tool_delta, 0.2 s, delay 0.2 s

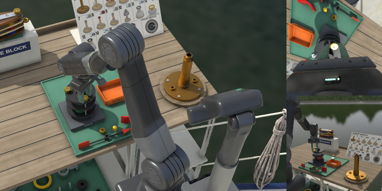R -134 1412 1199, 0 100 1, -53 0 -85, 34. Base. Camera 1580, 5 76 65, 100 -6 0

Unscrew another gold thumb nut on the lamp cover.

R500500505499500500466 B500500500
